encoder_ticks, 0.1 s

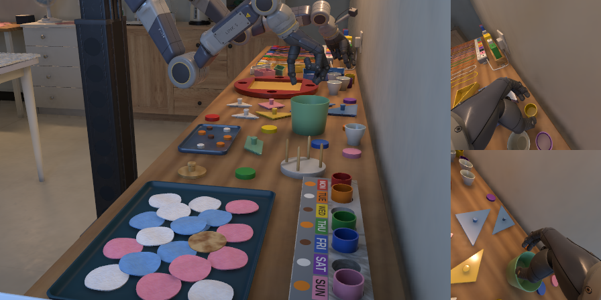R joints 12 40 3 87 19 -95 -28, 578 -253 128, 0 0 -100, 94 35 0, 44, tips 15 17 125, 24 76 125, 7 76 125, -10 40 66, -21 39 60. L joints 15 55 -29 49 -10 -76 96, 715 318 74, 39 -13 -91, -20 -98 5, 44, tips 15 -17 124, 24 -76 125, 6 -77 125, -10 -40 66, -22 -39 60. Torso joints 546. Base. Camera 632 -1501 384, -20 92 -35, 98 21 -1
2185,2500,2078,3035,2262,972,1728,44,15,17,125,24,76,125,7,76,125,-10,40,66,-21,39,60,2218,2672,1714,2605,1939,1186,3138,44,15,-17,124,24,-76,125,6,-77,125,-10,-40,66,-22,-39,60,546,0,0,2048

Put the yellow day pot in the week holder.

2185,2500,2078,3035,2261,972,1728,44,15,17,125,24,76,125,7,76,125,-10,40,66,-21,39,60,2219,2673,1715,2592,1939,1198,3137,44,15,-18,124,24,-76,125,7,-77,125,-10,-40,66,-21,-39,60,546,0,0,2048
